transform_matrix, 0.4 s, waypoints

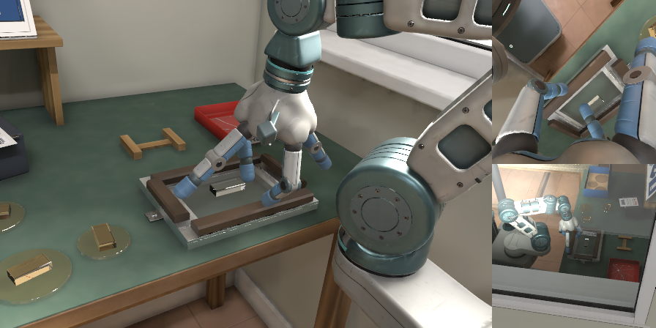R 390 96 873, 12 7 -99, 99 9 13, 37, tips 0 -28 158, 124 0 138, 0 28 157, -124 0 139. Camera -89 386 1203, 77 -43 -47, -45 -89 8
matrix: -0.101 0.987 0.124 0.390 0.993 0.094 0.066 0.096 0.053 0.130 -0.990 0.873; gripper: 0.037; thumb: 0.000 -0.028 0.158; index: 0.124 0.000 0.138; middle: 0.000 0.028 0.157; ring: -0.124 0.000 0.139

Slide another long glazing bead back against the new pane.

matrix: -0.107 0.994 0.001 0.389 0.994 0.107 -0.002 0.096 -0.002 0.001 -1.000 0.836
